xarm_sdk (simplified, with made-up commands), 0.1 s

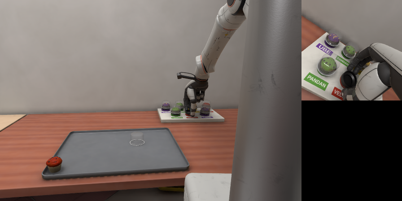R 851 63 845, 3 0 -100, 100 7 3, 53, tips 21 29 176, 34 104 178, 9 103 178, -14 59 83, -31 58 76. Base. Camera -215 249 1143, 97 2 -22, 3 -100 0
arm.set_servo_cartesian([850.9, 62.5, 845.0, 178.5, -0.1, 94.1])
arm.set_gripper_position(332)
arm.move_thumb(20.7, 28.8, 176.5)
arm.move_index(33.9, 103.9, 178.3)
arm.move_middle(9.2, 102.8, 178.0)
arm.move_ring(-14.4, 59.1, 83.2)
arm.move_little(-31.1, 58.0, 75.6)
base.move(0.0, 0.0, 0.0)

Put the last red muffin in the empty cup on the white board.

arm.set_servo_cartesian([851.1, 62.4, 845.3, 178.5, -0.1, 94.1])
arm.set_gripper_position(334)
arm.move_thumb(21.6, 29.0, 176.5)
arm.move_index(33.9, 104.2, 178.3)
arm.move_middle(9.2, 104.2, 178.0)
arm.move_ring(-13.5, 55.1, 88.2)
arm.move_little(-31.0, 57.6, 78.4)
base.move(0.0, 0.1, 0.0)
